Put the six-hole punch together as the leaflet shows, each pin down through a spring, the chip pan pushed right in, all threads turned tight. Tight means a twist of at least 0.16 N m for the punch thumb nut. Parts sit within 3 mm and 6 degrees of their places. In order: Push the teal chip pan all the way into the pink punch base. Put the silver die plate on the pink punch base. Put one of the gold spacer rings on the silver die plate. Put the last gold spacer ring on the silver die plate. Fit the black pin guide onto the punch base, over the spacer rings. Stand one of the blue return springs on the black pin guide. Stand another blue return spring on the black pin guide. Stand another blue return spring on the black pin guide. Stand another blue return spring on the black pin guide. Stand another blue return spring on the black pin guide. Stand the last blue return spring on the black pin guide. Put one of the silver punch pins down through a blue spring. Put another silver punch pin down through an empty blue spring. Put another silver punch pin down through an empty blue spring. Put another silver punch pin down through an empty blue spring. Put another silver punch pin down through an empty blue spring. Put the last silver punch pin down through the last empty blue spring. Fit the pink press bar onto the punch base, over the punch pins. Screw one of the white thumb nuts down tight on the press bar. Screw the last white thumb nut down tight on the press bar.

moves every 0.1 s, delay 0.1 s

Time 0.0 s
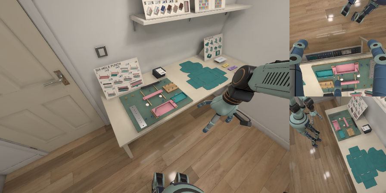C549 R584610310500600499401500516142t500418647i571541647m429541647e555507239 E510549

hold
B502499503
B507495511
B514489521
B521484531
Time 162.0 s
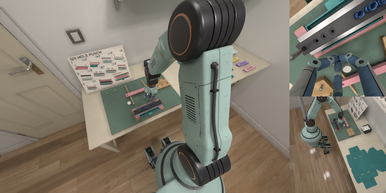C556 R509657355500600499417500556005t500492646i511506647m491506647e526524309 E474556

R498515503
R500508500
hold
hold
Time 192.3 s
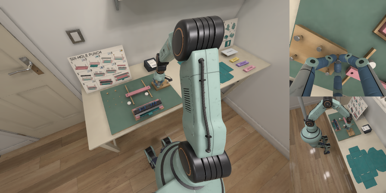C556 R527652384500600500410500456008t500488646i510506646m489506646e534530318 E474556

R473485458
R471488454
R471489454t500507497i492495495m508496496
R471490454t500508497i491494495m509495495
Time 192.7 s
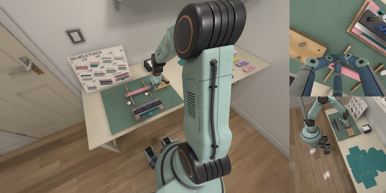C556 R516645366500600501410500456008t500488646i510506646m489506646e531520305 E474556

R471490454i490494495
R471490454t500508496
R470490453i490494494
R470490453
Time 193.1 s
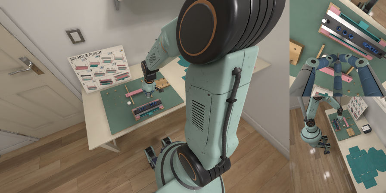C556 R503641346500600501410501456007t500489646i510506646m489506646e529513291 E474556

R473492457
R478497465
R485501476
R493501489
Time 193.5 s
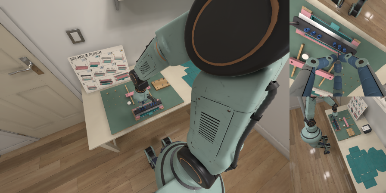C556 R493638329500600501410501456007t500489646i509506646m489506646e529510284 E474556

Rt500506497i492495496m508495496
Rt500505498i494496497m506496497
hold
hold
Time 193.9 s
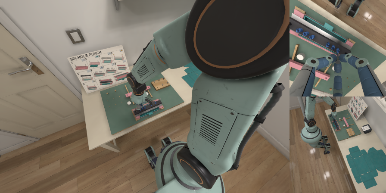C556 R492638328500600500410500456008t500489646i510506646m489506646e529510284 E474556

R500507501
R500513501499501500500
R500511500
R500507500500500500500
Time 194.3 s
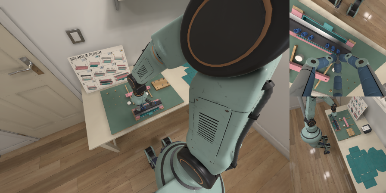C556 R492642328500600499410500457008t500488646i510506646m489506646e527511287 E474556

hold
R500501500
hold
hold
hold
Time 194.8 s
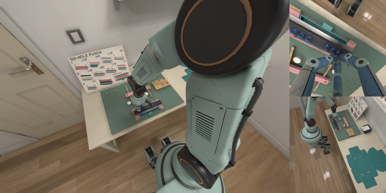C556 R492643328500600499410500456008t500488646i510506646m489506646e527512287 E474556

R500504499
R500507499
R500508500
R501507500
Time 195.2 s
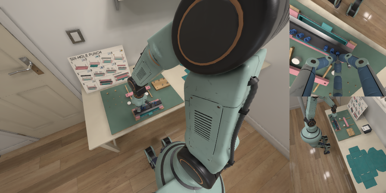C556 R492646328500600499410500456008t500488646i510506646m489506646e525513289 E474556

R501506500
R500505500501500500500
hold
R500501500
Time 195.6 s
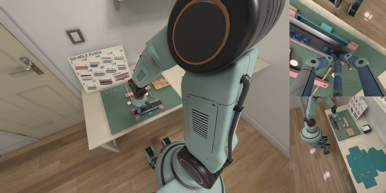C556 R492648328500600500410500456008t500488646i510506646m489506646e525513290 E474556

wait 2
Rt500503498i497498498m503498498
Rt500500499i499500500m501500500
Rt500498500i502501500m498501500
Rt500496500i504502500m496502500
Rt500494500i506503500m494503500
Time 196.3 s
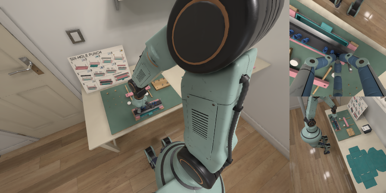C556 R492648328500600500410500456013t500486646i512507647m487508646e525513290 E474556

Rm496502500
Ri503502500
hold
R501495502
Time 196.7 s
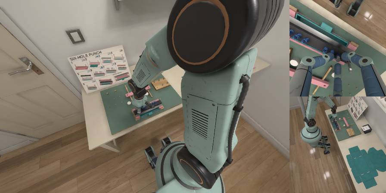C556 R492648328500600500410500456022t500481646i516509647m483510646e525513290 E474556

R503487507
R508487519
R514495534
R518502545
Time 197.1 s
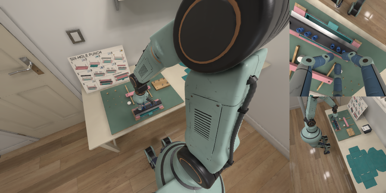C556 R495644336500600500410500456023t500481646i517510647m483510646e527513291 E474556

R520504549
R520504548
R520505548
R519505548
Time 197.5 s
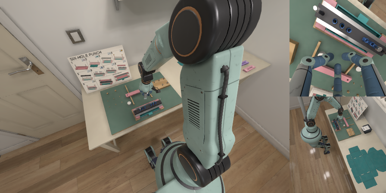C556 R504646357500600499410499456023t500481646i517510647m483510646e527519303 E474556

R520505548
R520505548
R519504547
R520504547
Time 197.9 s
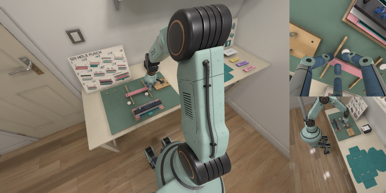C556 R513648379500600499410499456023t500481646i517510647m483510646e529528315 E474556

R520505547501499500500
R517507542
R513511533
R508510520
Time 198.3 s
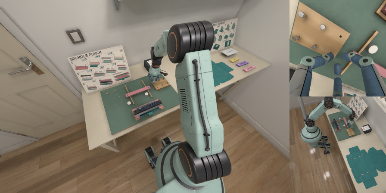C556 R520651396500600499410499456023t500481646i517510647m483510646e532539326 E474556

hold
hold
hold
hold
